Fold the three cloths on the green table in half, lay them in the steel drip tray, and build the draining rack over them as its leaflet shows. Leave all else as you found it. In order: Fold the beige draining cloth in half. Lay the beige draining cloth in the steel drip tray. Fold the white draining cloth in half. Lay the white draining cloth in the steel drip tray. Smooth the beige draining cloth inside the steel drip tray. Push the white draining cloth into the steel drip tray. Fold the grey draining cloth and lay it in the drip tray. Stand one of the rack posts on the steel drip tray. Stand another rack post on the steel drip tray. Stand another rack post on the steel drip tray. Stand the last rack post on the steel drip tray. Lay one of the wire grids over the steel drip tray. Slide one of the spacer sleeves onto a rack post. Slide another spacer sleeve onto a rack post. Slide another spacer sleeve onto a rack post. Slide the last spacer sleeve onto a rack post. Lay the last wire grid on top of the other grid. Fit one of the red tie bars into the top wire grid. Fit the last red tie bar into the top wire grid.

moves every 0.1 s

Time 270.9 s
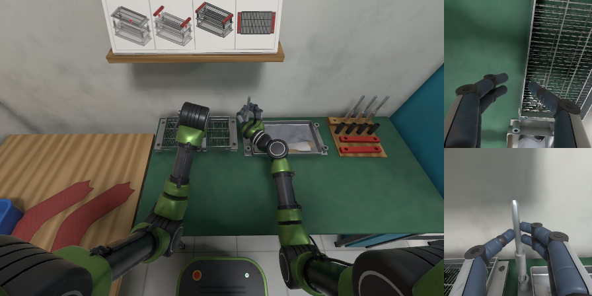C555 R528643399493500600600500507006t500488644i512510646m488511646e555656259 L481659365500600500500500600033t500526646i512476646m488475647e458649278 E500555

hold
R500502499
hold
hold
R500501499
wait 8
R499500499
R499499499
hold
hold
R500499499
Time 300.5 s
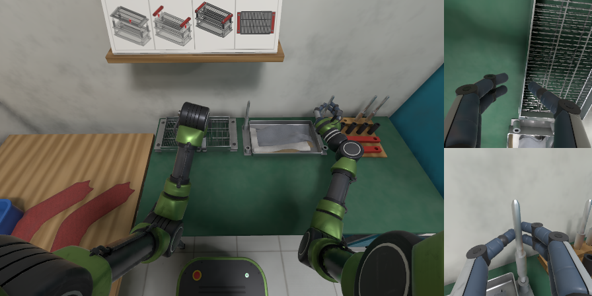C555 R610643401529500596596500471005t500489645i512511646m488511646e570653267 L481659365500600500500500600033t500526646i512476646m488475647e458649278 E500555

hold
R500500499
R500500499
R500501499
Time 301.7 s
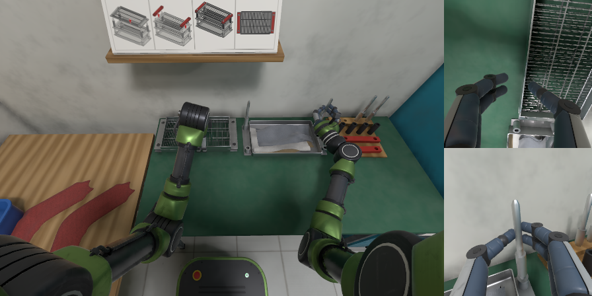C555 R610646401529500596596500471005t500489645i512511646m488511646e570653267 L481659365500600500500500600033t500526646i512476646m488475647e458649278 E500555

R499505499
R499504499
R499503499
R499502499
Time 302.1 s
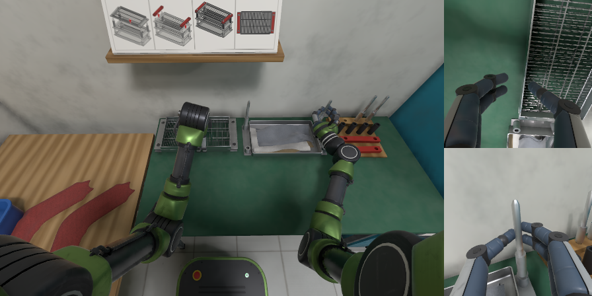C555 R610648401529500596596500471005t500489645i512511646m488511646e569653267 L481659365500600500500500600033t500526646i512476646m488475647e458649278 E500555

R499502499t500519491m500482491
hold
R499501499
hold
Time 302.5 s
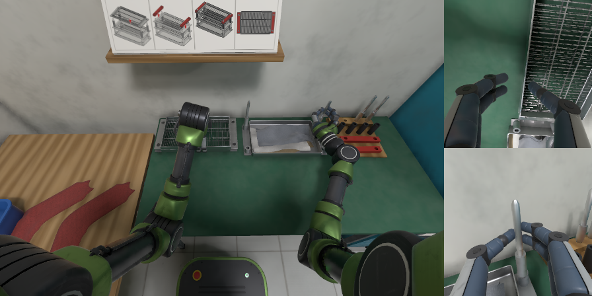C555 R610649401529500596596500471005t500489645i512511646m488511646e569653267 L481659365500600500500500600033t500526646i512476646m488475647e458649278 E500555

R499501499
hold
R500501499
R499499499
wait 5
R500498499t500515494i500485494m500486494
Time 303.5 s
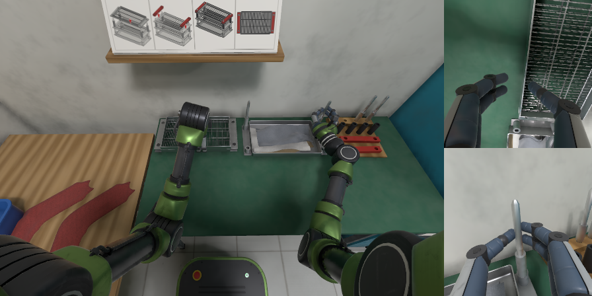C555 R610649401529500596596500471005t500489645i512511646m488511646e569653267 L481659365500600500500500600033t500526646i512476646m488475647e458649278 E500555

Rt500505498i500495498m500495498
Rt500499500i500501500m500501500
Rt500498500i500502500m500502500
R499497499t500497500i500503500m500503500
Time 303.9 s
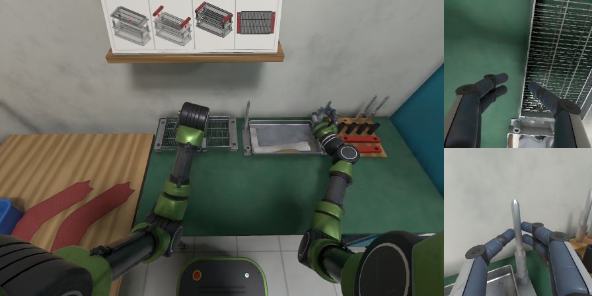C555 R610649401529500596596500471009t500487646i512513647m488513646e569653267 L481659365500600500500500600033t500526646i512476646m488475647e458649278 E500555

R499497498t500497500i500504500m500504500
Rt500492499i500507500m500508500
Rt500493500m500505501
R499499499m500504501
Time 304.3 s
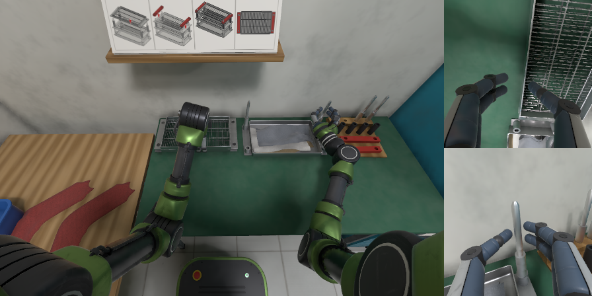C555 R610649401529500596596500471021t500480645i512518647m488519646e569653266 L481659365500600500500500600033t500526646i512476646m488475647e458649278 E500555

hold
hold
R495498492
R492498485500501500500
R490498477
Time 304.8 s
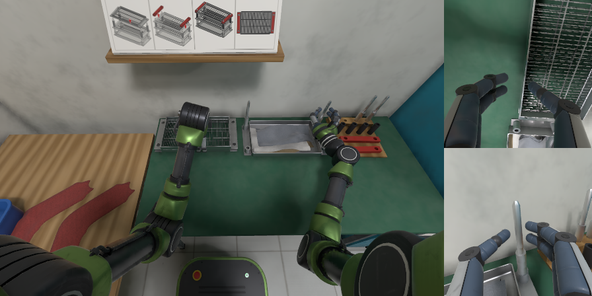C556 R609649399529500596596500471025t500478646i512520647m488520647e568654264 L481659365500600500500500600033t500526646i512476646m488475647e458649278 E500555

R492497473500502500500
R500497472500503499500
R512496475500504500500
R531496482500506500500
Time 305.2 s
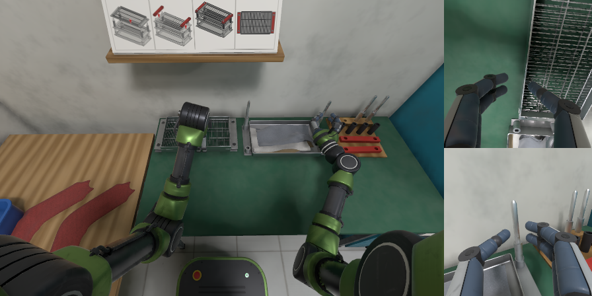C555 R609648391532500595595500468025t500478646i512520647m488520647e565656257 L481659365500600500500500600033t500526646i512476646m488475647e458649278 E500555

R547496488500507500500
R556496497500508500500
R558498504500508500500
R558499511500508500500
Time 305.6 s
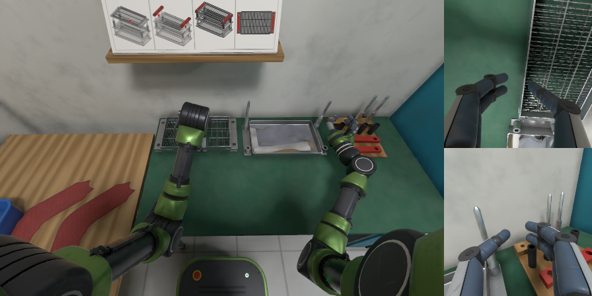C555 R624647388539500592592500461025t500478646i512520647m488520647e570654261 L481659365500600500500500600033t500526646i512476646m488475647e458649278 E500555

R557501514500507500500
R554501516500507500500
R550501517500506499500
R542500520500505500500
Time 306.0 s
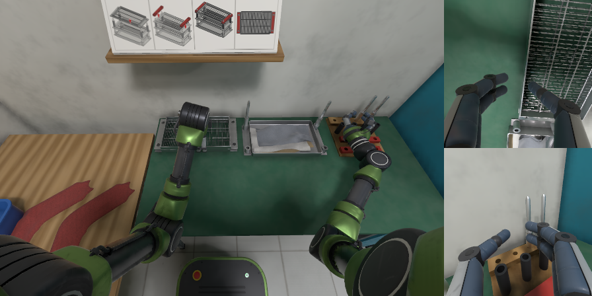C555 R643648393546500589589500454025t500478646i512520647m488520647e579650270 L481659365500600500500500600033t500526646i512476646m488475647e458649278 E500555

R533500524500504500500
R525499527
R519499528
R514498524
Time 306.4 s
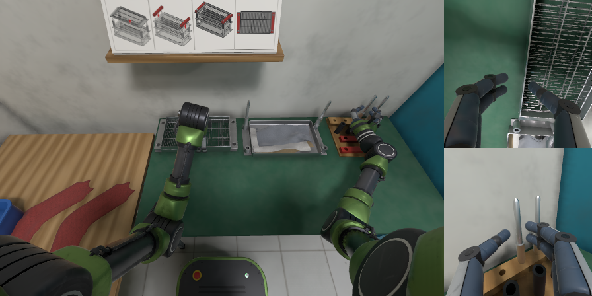C555 R656648403550500587587500450025t500478646i512520647m488520647e587644280 L481659365500600500500500600033t500526646i512476646m488475647e458649278 E500555

R509498518
R505498510
hold
hold
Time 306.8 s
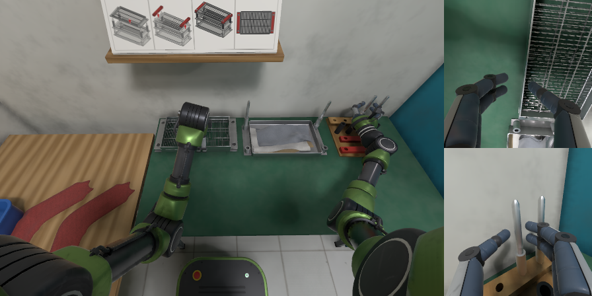C556 R658648408550500587587500450025t500478646i512520647m488520647e591640284 L481659365500600500500500600033t500526646i512476646m488475647e458649278 E500555

R499498500
hold
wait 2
Rt500504500i500496500m500495500
Rt500505500i500495500
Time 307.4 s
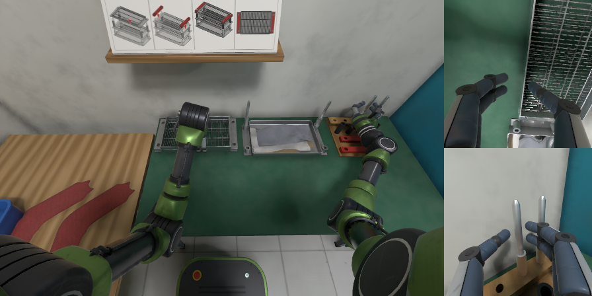C555 R658648408550500587587500450024t500479646i512520647m488520647e591640284 L481659365500600500500500600033t500526646i512476646m488475647e458649278 E500555

Rt500505500i500495500m500494500
Rt500505500i500495500m500494500
Rt500505500i500495500m500494500
Rt500505500i500495500m500494500
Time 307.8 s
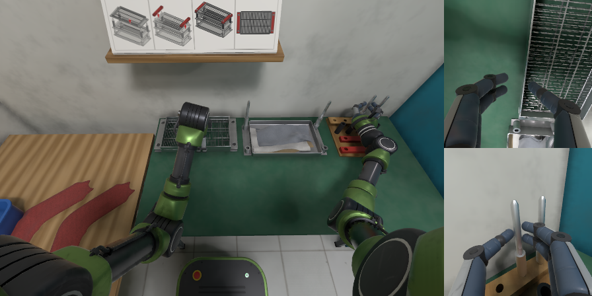C555 R658648408550500587587500450012t500484646i512515647m488514647e591640284 L481659365500600500500500600033t500526646i512476646m488475647e458649278 E500555

Rt500505500i500495500m500497500
Rt500500499i500497500m500499499
Rt500509496i500494497m500492496
Rt500518491i500487494m500485493
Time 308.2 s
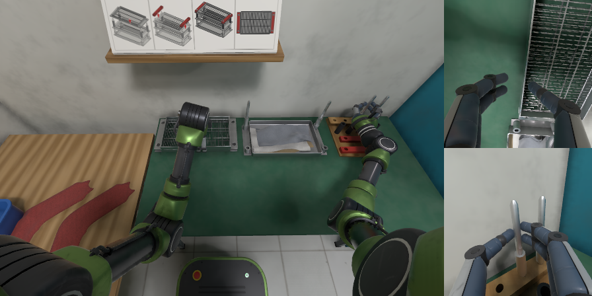C555 R658648408550500587587500450007t500487645i512511647m488511647e591640284 L481659365500600500500500600033t500526646i512476646m488475647e458649278 E500555

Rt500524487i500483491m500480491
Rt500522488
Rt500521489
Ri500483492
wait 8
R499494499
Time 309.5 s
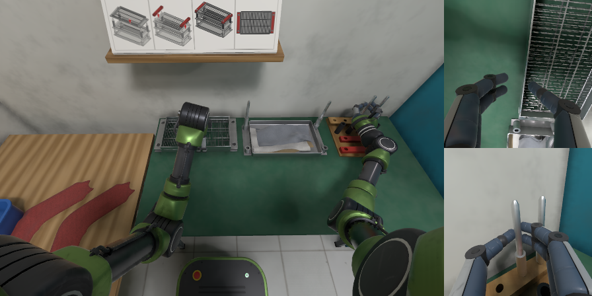C555 R658648408550500587587500450005t500489644i512511646m488511646e591640284 L481659365500600500500500600033t500526646i512476646m488475647e458649278 E500555

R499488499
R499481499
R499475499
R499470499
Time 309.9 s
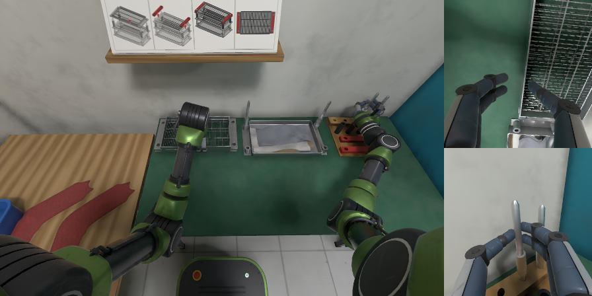C556 R658644408550500587587500450005t500489644i512511646m488511646e591640284 L481659365500600500500500600033t500526646i512476646m488475647e458649278 E500555

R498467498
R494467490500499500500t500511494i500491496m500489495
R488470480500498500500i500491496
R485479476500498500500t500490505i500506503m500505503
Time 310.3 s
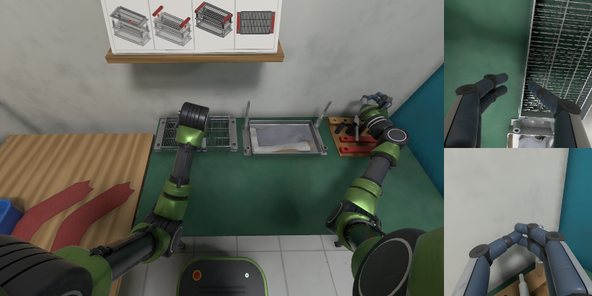C556 R657634407550500587587500450000t500498640i512503643m488502644e590641282 L481659365500600500500500600033t500526646i512476646m488475647e458649278 E500555

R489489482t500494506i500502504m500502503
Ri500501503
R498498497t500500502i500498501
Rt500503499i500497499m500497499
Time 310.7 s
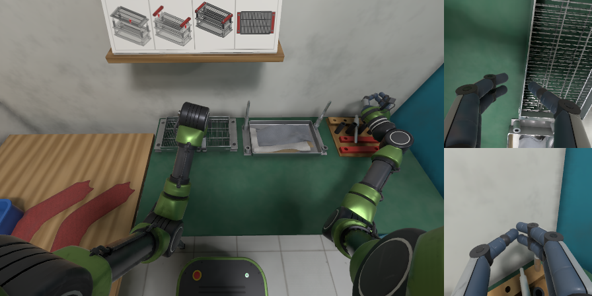C555 R654631402548500588588500452000t500492646i512505647m488505647e588644279 L481659365500600500500500600033t500526646i512476646m488475647e458649278 E500555

Rt500513493i500490495m500489495
R500499498t500514493i500490495
R503501496t500504497i500499498m500498498
R507505493500501500500t500490501i500511501m500511501
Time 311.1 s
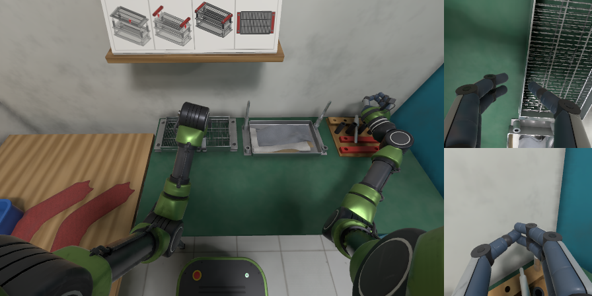C555 R655631401548500588588500452000t500496644i512503645m488502646e588644279 L481659365500600500500500600033t500526646i512476646m488475647e458649278 E500555

R511510490500502500500t500483502i500514501m500513500
R513515489500503500500t500484502i500515502m500514501
R514520491i500511501m500512501
R515524493501503500500
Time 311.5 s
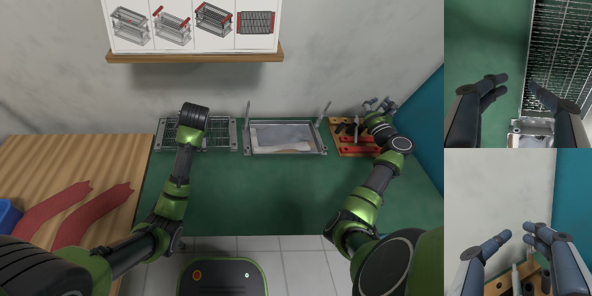C555 R658635399550500587587500450017t500481645i512516646m488515646e588644277 L481659365500600500500500600033t500526646i512476646m488475647e458649278 E500555

R515529496t500498500
R514530501500502500500
R514524508
R514516515500501500500
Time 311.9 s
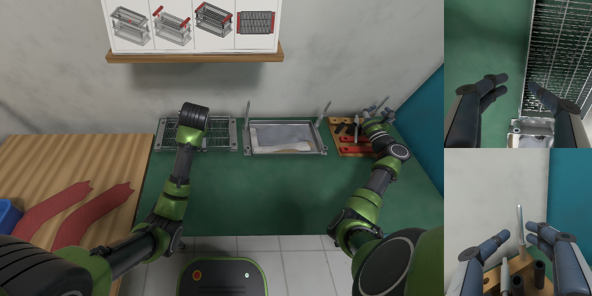C555 R664646399552500585585500448025t500478645i512520647m488521647e591642279 L481659365500600500500500600033t500526646i512476646m488475647e458649278 E500555

R514508519
R512503520
R510500517
R507498513
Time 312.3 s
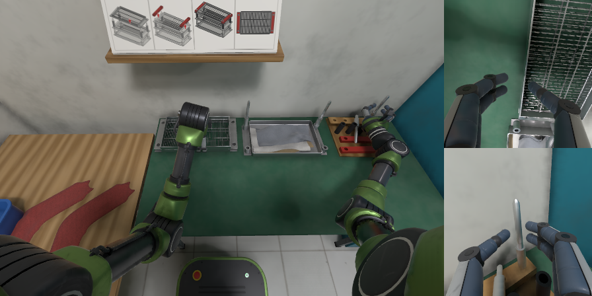C556 R669648405553500585585500447025t500478645i512521647m488521647e596636286 L481659365500600500500500600033t500526646i512476646m488475647e458649278 E500555

R504498507
hold
hold
hold
hold
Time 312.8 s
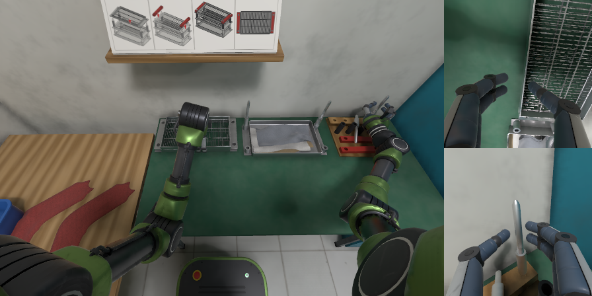C555 R670648407553500585585500447025t500478645i512521647m488521647e598634288 L481659365500600500500500600033t500526646i512476646m488475647e458649278 E500555

R500498499t500505500i500495500m500495500
R501498500
Rt500505500i500495500m500495500
Rt500505500i500495500m500494500
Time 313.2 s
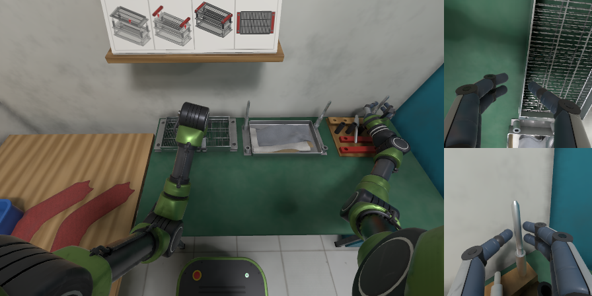C555 R671648408553500585585500447017t500483645i512516647m488516647e598633288 L481659365500600500500500600033t500526646i512476646m488475647e458649278 E500555

Rt500505500i500495500m500495500
Rt500505500i500495500m500494500
Rt500505500i500495500m500494500
Rt500503499i500498499m500497499
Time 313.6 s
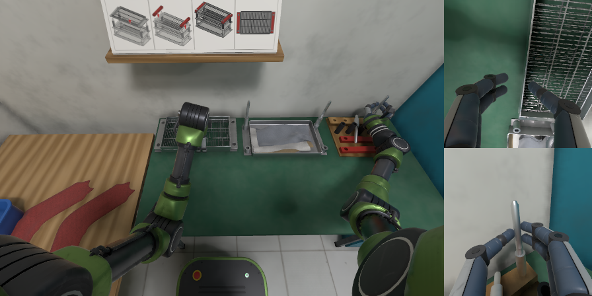C555 R671648408553500585585500447009t500486646i512512647m488512648e599633288 L481659365500600500500500600033t500526646i512476646m488475647e458649278 E500555

Rt500508496i500494497m500494497
Rt500513493i500490495m500490494
Rt500515492i500489495m500488494
Rt500514494
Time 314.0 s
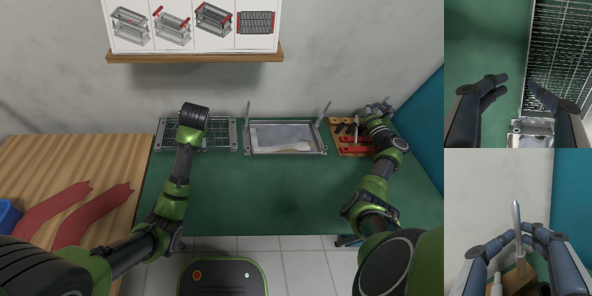C556 R671648408553500585585500447006t500488645i512511646m488512646e599633288 L481659365500600500500500600033t500526646i512476646m488475647e458649278 E500555

hold
Ri500489496
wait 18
R499497499
R499496499
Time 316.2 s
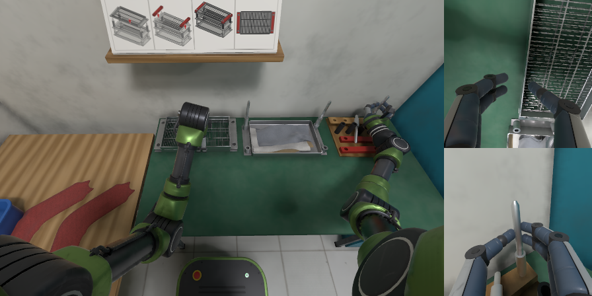C555 R671648408553500585585500447006t500488645i512511646m488511646e599633288 L481659365500600500500500600033t500526646i512476646m488475647e458649278 E500555

R499494499
R499493498
R499492498
R499491499
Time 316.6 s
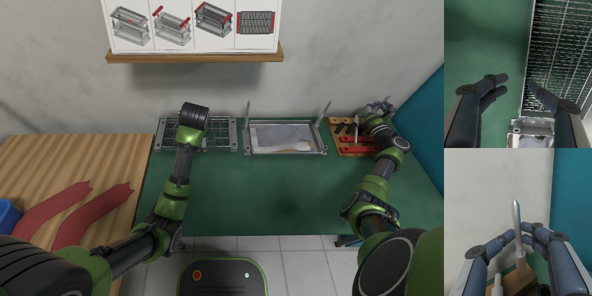C556 R671647408553500585585500447006t500488645i512512646m488511646e598634288 L481659365500600500500500600033t500526646i512476646m488475647e458649278 E500555

R499490499
R498490499
R498491499
R499490499
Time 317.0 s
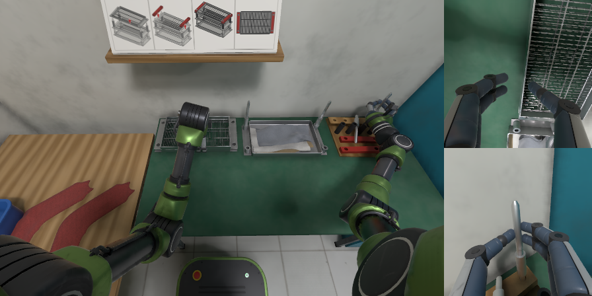C556 R671644408553500585585500447006t500488645i512511646m488511646e598634287 L481659365500600500500500600033t500526646i512476646m488475647e458649278 E500555

R499490499
R499492499
hold
hold
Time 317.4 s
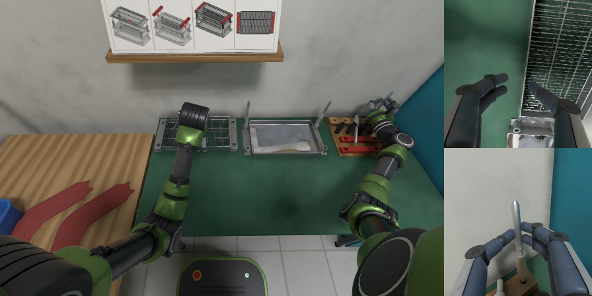C556 R671642408553500585585500447006t500488645i512512646m488511646e598634287 L481659365500600500500500600033t500526646i512476646m488475647e458649278 E500555

Rt500513495i500488495
hold
hold
R499493499
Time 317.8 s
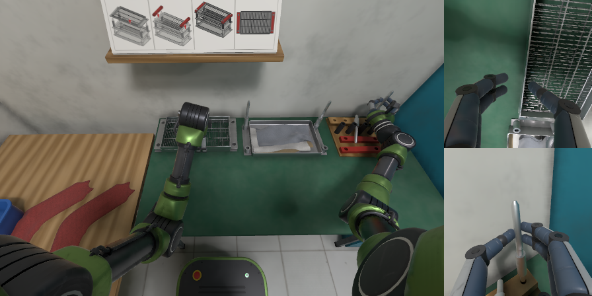C556 R671642408553500585585500447006t500488645i512511646m488511646e598634287 L481659365500600500500500600033t500526646i512476646m488475647e458649278 E500555

R499489499
R499484498
R499481498
R498479497
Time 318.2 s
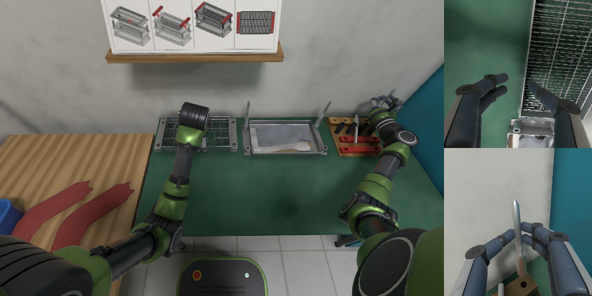C556 R671638408553500585585500447006t500488645i512511646m488511646e598635287 L481659365500600500500500600033t500526646i512476646m488475647e458649278 E500555

R496479496
R489481489500499500500
R483484481
R477489475500498499500
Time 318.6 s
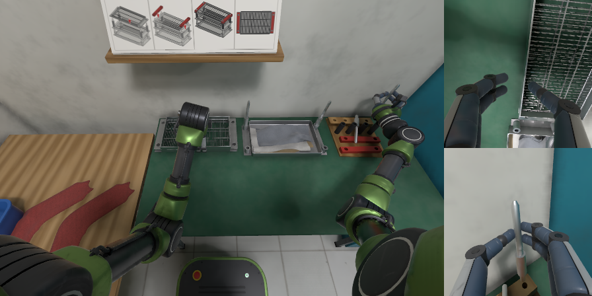C556 R668632405552500585585500448006t500488645i512511646m488511646e595637284 L481659365500600500500500600033t500526646i512476646m488475647e458649278 E500555

R475493473500497499500
R473496473500496499500
R471498472500496500500
R469498472501496500500
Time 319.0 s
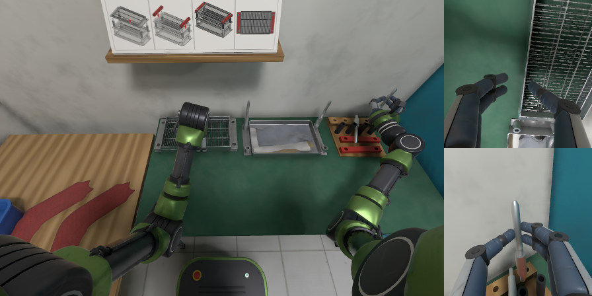C555 R660630396549500587587499451006t500488645i512511646m488511646e589644277 L481659365500600500500500600033t500526646i512476646m488475647e458649278 E500555

R467499471501496500500
R466498472500495500500
R464499474500495500500
R463499476500495499500
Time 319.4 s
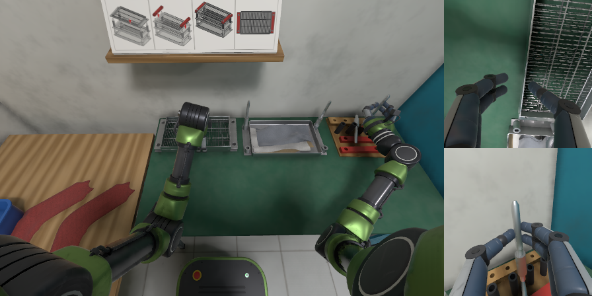C555 R648630387544501590590500456006t500488645i512511646m488511646e581650268 L481659365500600500500500600033t500526646i512476646m488475647e458649278 E500555

R462501478501496499500
R461502479501496500500
R460503480501495500500
R461503481500495500500
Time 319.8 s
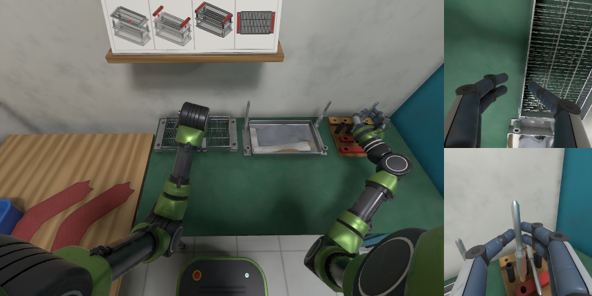C555 R635631380540500592592500460006t500488645i512511646m488511646e573654260 L481659365500600500500500600033t500526646i512476646m488475647e458649278 E500555

R462504482500495500500
R464505483500496500500
R465506484500496500500
R468507485500496500500
